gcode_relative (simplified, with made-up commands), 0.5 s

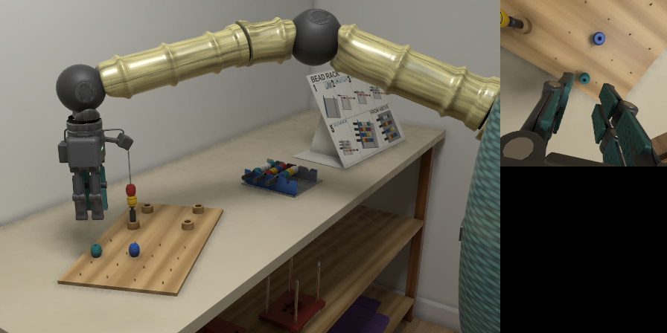R 850 219 117, 0 1 -100, -57 82 0, 36. Base. Camera 97 914 541, 47 -82 -33, -87 -50 1

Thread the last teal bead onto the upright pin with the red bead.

G91 G1 X0.1 Y0.9 Z-72.6
